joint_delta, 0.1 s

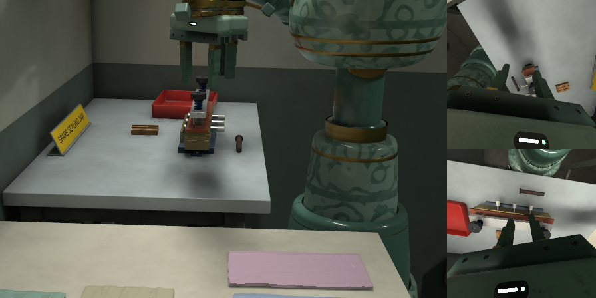R joints 2 5 -38 117 65 -151 80, 272 -78 960, 2 -1 -100, -36 93 -1, 30. L joints 47 29 -80 111 85 -110 -9, 320 92 971, 0 -1 -100, 84 -54 0, 50. Torso joints 508. Base. Camera 249 1390 1202, 2 -96 -27, -100 -2 3

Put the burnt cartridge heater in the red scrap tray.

R528501401477507522389500 L488553513529498509708500
